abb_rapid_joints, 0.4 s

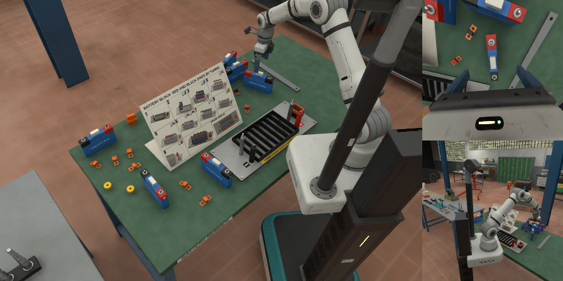R joints -22 44 85 0 52 -35, 628 233 162, 0 0 -100, 84 -54 0, 109. Torso joints 593. Base. Camera -640 568 1117, 65 -5 -76, -8 -100 -1
MoveAbsJ [-22.2,43.5,85.2,0.2,51.5,-34.9], vmax, fine, tool0;
g_MoveTo 108.7;
Set_torso [593.3];
Set_base [0.0,0.0,0.0];

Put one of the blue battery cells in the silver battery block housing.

MoveAbsJ [-22.3,44.0,84.4,0.6,51.6,-35.1], vmax, fine, tool0;
g_MoveTo 50.6;
Set_base [0.1,0.0,0.0];
